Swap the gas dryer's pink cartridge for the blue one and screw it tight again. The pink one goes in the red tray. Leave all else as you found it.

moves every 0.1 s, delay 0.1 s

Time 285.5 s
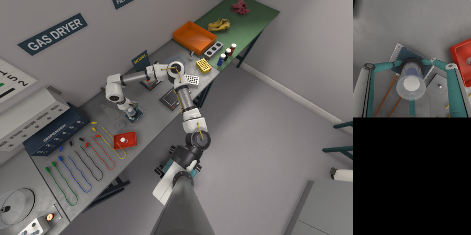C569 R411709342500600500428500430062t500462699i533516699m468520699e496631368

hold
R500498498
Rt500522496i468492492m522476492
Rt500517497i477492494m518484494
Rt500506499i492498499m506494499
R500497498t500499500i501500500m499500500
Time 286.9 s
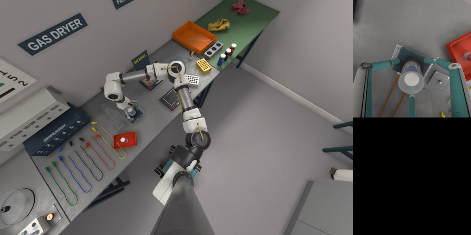C569 R411704342500600500425500434080t500453699i540522699m460523699e496630368

R502441497502499501500
R503439496503498503500
R506447494506496507500
R510456492508495510500e526480500
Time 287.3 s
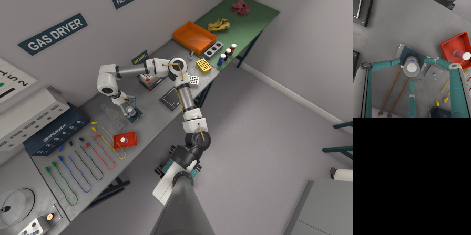C569 R412688342498600501426500433080t500453699i540523699m460523699e497624367

R515468490510493514500e535485503
R517477489512491517500
R518483488514490519500
R519486488515490520500
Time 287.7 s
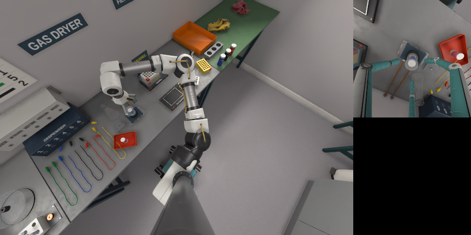C569 R415678340483598511431497428080t500453699i540523699m460523699e506618367

R518488489514490519500
R516490489512491517500
R512492491509493513500
R508494493507495509500
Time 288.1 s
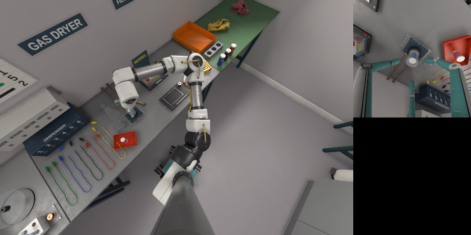C569 R418674338463590522439495421080t500453699i540523699m460523699e518618368

R505496495
hold
hold
R500499499500500501500
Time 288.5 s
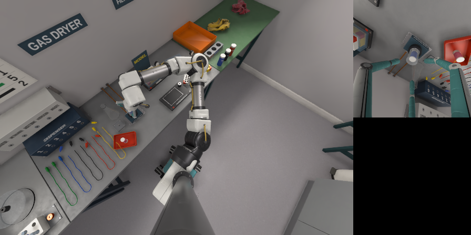C569 R419673337457587525442495418080t500453699i540523699m460523699e522618369

hold
hold
hold
hold
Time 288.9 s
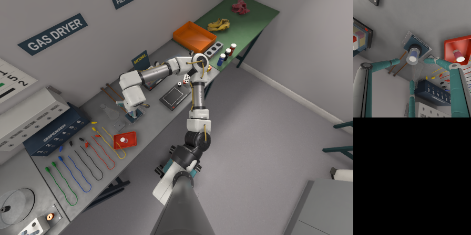C569 R419673337457586525442495418080t500453699i540523699m460523699e523618369

hold
hold
hold
hold
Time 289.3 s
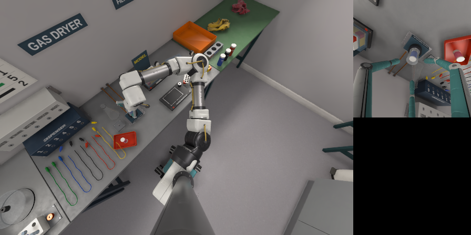C569 R419673337457586525442495418080t500453699i540523699m460523699e523618369

hold
hold
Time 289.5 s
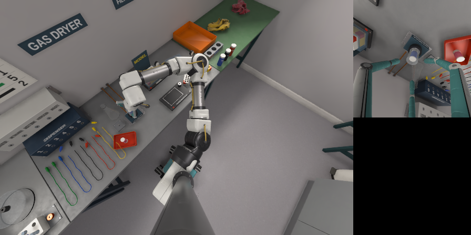C569 R419673338457587525442495418080t500453699i540523699m460523699e523618369

hold
hold
hold
hold
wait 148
done
